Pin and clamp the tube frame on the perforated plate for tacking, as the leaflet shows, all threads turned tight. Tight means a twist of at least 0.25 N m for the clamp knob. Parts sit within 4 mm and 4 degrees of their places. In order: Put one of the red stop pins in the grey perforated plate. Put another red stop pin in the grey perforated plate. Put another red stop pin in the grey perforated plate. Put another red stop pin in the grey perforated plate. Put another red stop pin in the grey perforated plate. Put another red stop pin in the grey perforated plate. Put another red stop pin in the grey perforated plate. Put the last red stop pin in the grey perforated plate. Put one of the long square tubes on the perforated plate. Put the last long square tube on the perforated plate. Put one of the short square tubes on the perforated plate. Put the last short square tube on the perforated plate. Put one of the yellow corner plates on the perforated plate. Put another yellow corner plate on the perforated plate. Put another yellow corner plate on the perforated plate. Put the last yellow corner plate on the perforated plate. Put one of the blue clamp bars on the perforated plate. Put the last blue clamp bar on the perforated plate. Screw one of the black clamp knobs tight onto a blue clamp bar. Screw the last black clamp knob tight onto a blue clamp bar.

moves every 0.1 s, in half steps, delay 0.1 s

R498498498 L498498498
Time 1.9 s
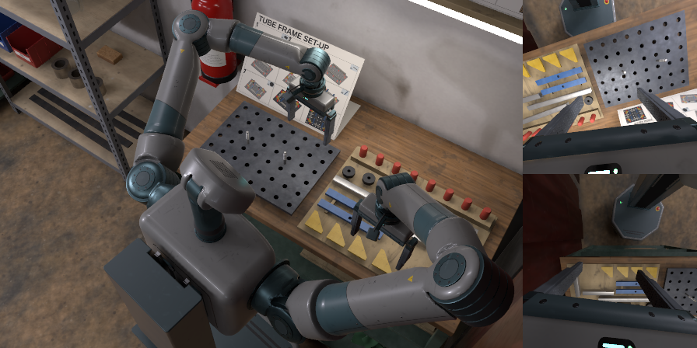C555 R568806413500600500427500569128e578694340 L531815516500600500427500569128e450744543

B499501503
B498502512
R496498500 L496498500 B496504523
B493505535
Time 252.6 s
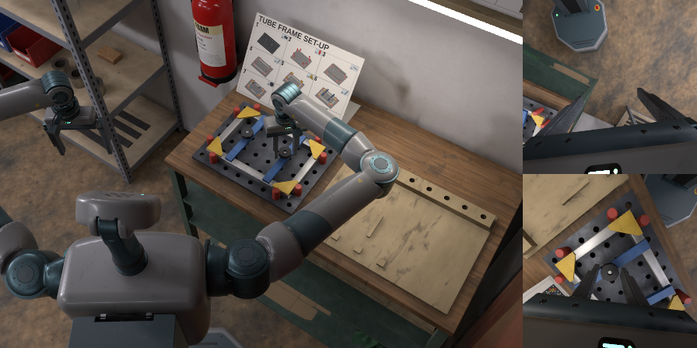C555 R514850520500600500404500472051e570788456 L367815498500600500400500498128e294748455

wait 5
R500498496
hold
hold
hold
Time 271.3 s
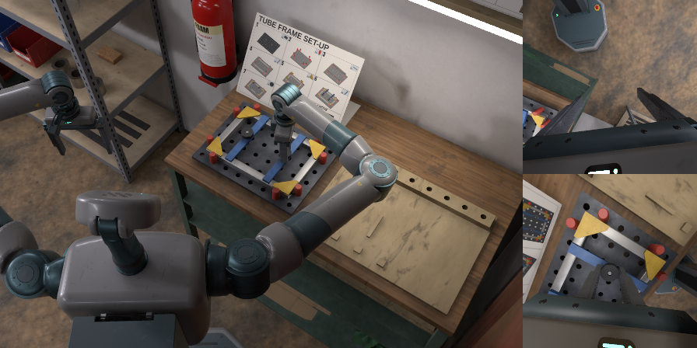C555 R514851520500600500477500403041e570793456 L367815498500600500400500498128e294748455

hold
R498498496500498500510
hold
hold
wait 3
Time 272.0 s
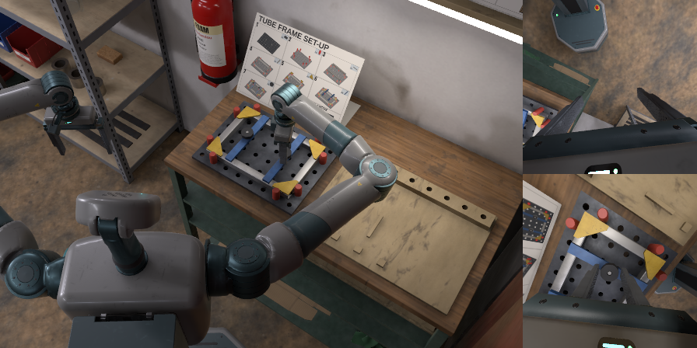C555 R514851520500600500477500403051e570793456 L367815498500600500400500498128e294748455

R500498498500480500500
R500498498500436500500
R500498498500394500500
R498496498500368500500
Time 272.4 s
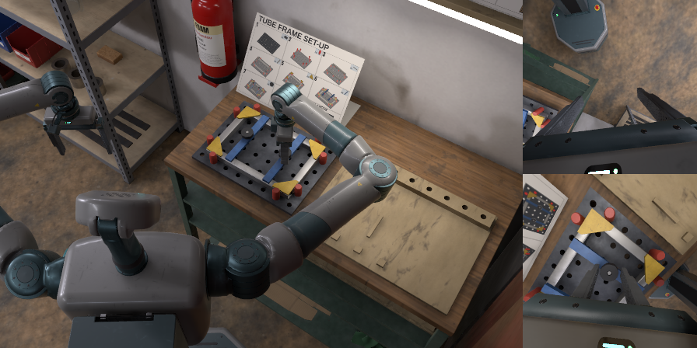C555 R514851520500600500507500400051e570793456 L367815498500600500400500498128e294748455

R498498498500362500500
R498498498500360500500
R500498498500360500500e500490502
R500498498500358500500
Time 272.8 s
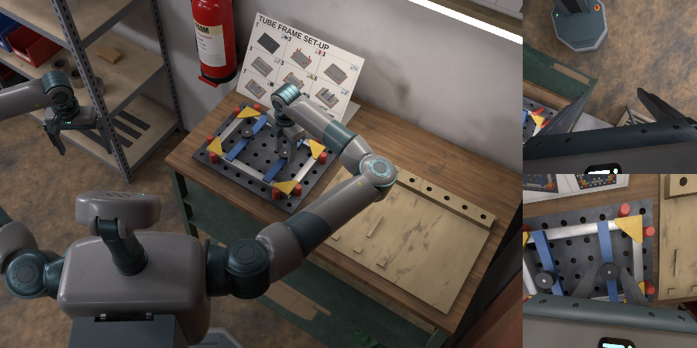C555 R514851520500600500577500437051e570792456 L367815498500600500400500498128e294748455

R500496498500358500500
R498498498500358500500
R498498498500360502500
R500498498500360502500
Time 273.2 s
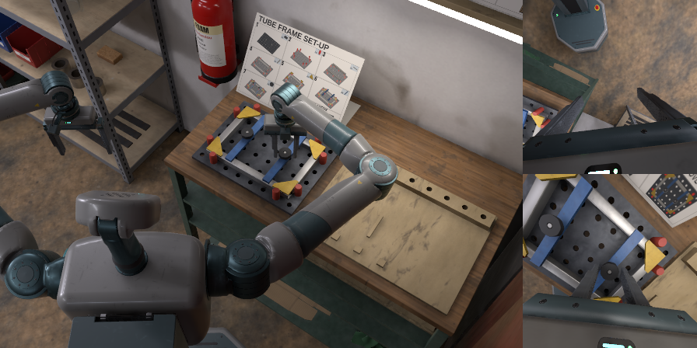C555 R514851520500600500599500515051e570791456 L367815498500600500400500498128e294748455

R500498498500360500500
R500498498500358500500e498494504
R498498498500358500500
R498496498500358500500
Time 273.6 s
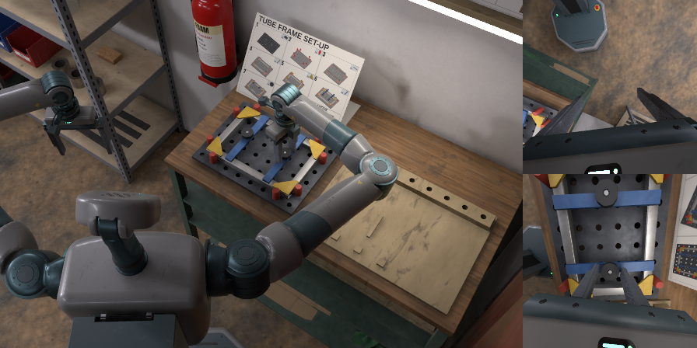C555 R514851520500600500556500583051e570790456 L367815498500600500400500498128e294748455

R500498498500360500500
R500498498500360500500
R500498498500360500500
R500498498500358500500e498492504
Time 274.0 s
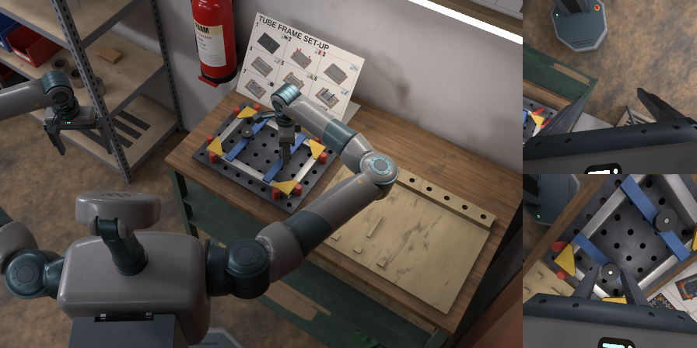C555 R514851520500600500477500597051e570790456 L367815498500600500400500498128e294748455

R500498498500358500500
R500496498500358500500
R498498498500360500500
R498498498500360500500
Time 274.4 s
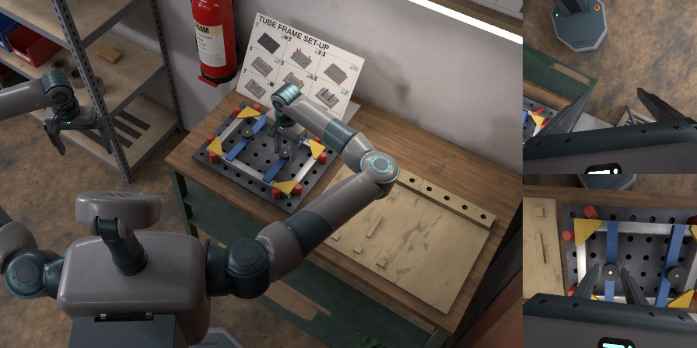C555 R514851520500600500412500548051e570789456 L367815498500600500400500498128e294748455

R498498498500360500500
R498498498500372500500
R500498498500414500500
R500498498500456500500
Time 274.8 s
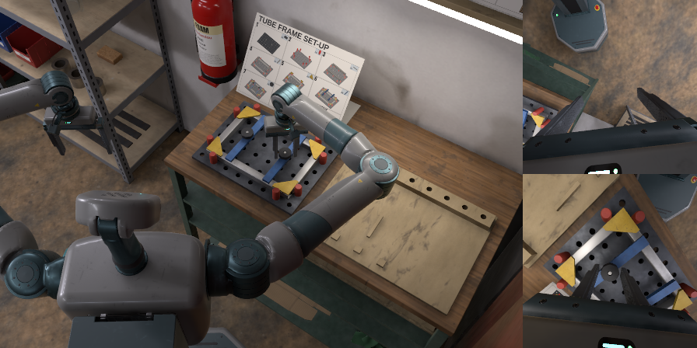C555 R514851520500600500403500477051e570789456 L367815498500600500400500498128e294748455

hold
hold
hold
R498498498500502500460
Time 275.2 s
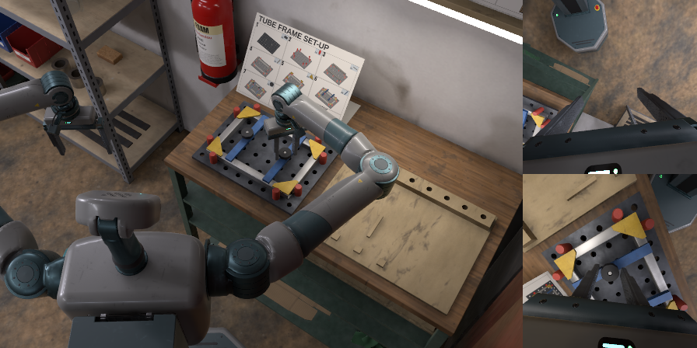C555 R514851520500600500404500470051e570789456 L367815498500600500400500498128e294748455

R498498498500502500460
R500498498500500500490
R500498498500500500490
R500498498500502500490
R500498498500534500500e498494504
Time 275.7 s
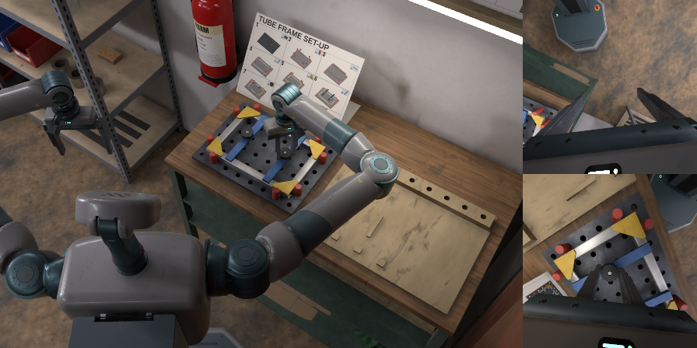C555 R514851520500600500404500471041e570789456 L367815498500600500400500498128e294748455

R500498498500578500500
R500498498500616500500
R500498498500634500500
R500498498500640500500
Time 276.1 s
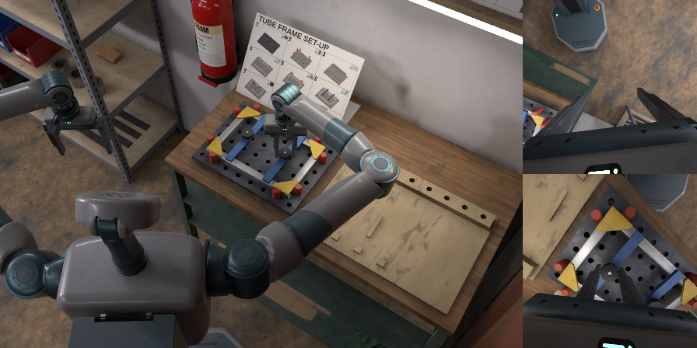C555 R514851520500600500403500526041e570788456 L367815498500600500400500498128e294748455

R502498498500642500500
R502498498500642500500
R502498498500642500500e495500506
R502498498500642500500
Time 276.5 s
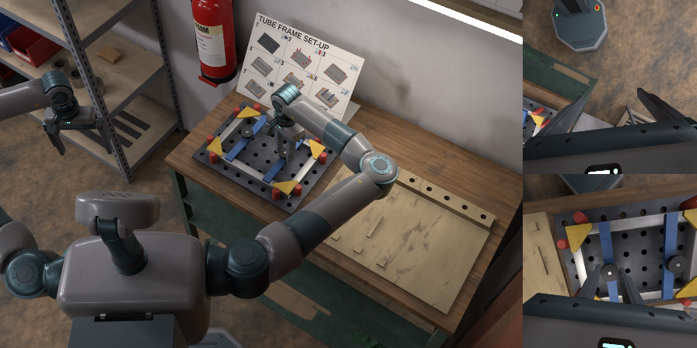C555 R513851520500600500454500589041e570790456 L367815498500600500400500498128e294748455

R502498496500642500500
R502498496500642500500
R502498496500642500500
R502498496500642500500
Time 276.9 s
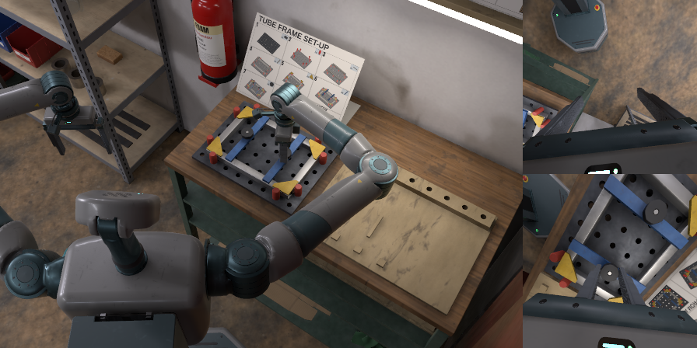C555 R513851520500600500535500594041e570790456 L367815499500600500400500498128e294748455

R503498494500642500500
R503498494500642500500e498504502
R503498494500642500500
R503498494500642500500
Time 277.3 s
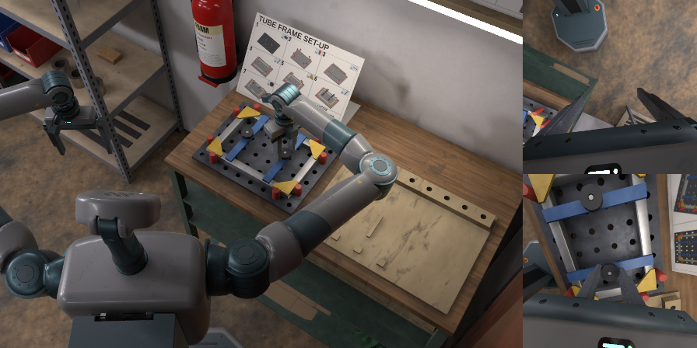C555 R514851520500600501593500537041e570791456 L367815499500600500400500498128e294748455

R503498492500642500500
R501498492500640500500
R501498492500630502500e498504502
R501498492498618502500e495500506
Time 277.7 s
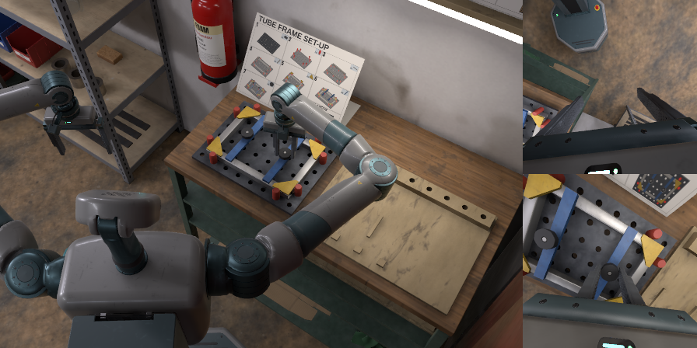C555 R514851520501600501591500458041e570792456 L367815499500600500400500498128e294748455

R499498494498600502500
R499498494500588502500
R499498494500574502500
R499498494500564500500
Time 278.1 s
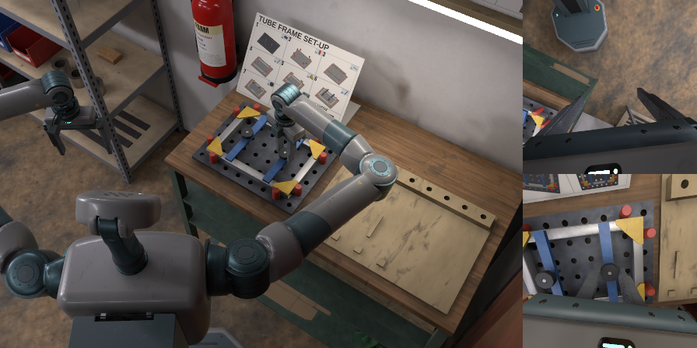C555 R514851520500600500555500417041e570792456 L367815499500600500400500498128e294748455

R499498494500552500500
R499498494500542500500
R499498494500530500500
R500498496
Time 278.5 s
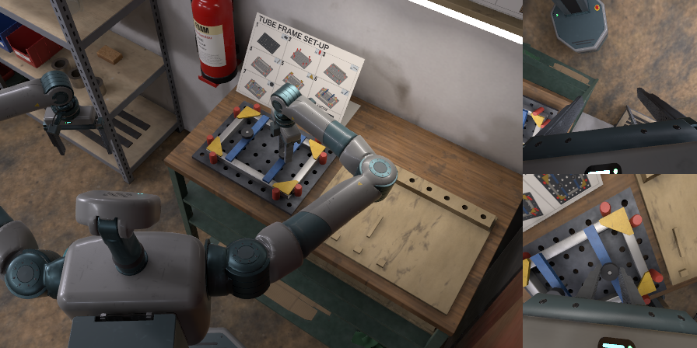C555 R514852520500600500531500405041e570793456 L367815498500600500400500498128e294748455

hold
hold
R502498496500516500500
R502498496500530500500
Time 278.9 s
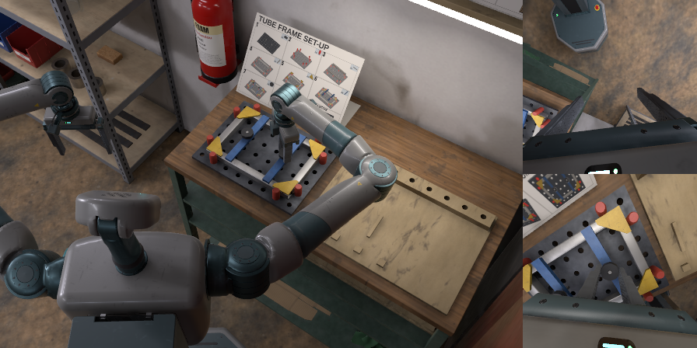C555 R514851520500600500527500404040e570793456 L367815498500600500400500498128e294748455

R502498496500542500500
R502498496498548500500
R502498496500550500500
R502498496500548500500
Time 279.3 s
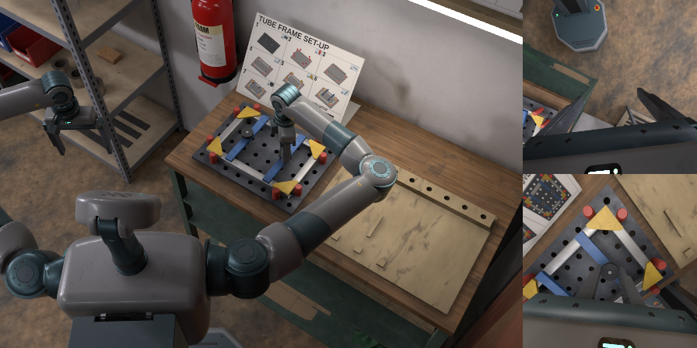C555 R514852520500600500502500400040e570793456 L367815498500600500400500498128e294748455

R500498496500540500500
R500498498500488500500
hold
hold
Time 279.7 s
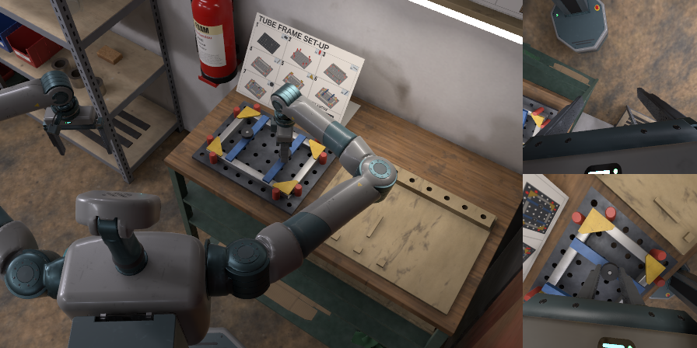C555 R514852520500600500496500400040e570794456 L367815498500600500400500498128e294748455

hold
hold
R500498498500512500500
R500498498500526500500
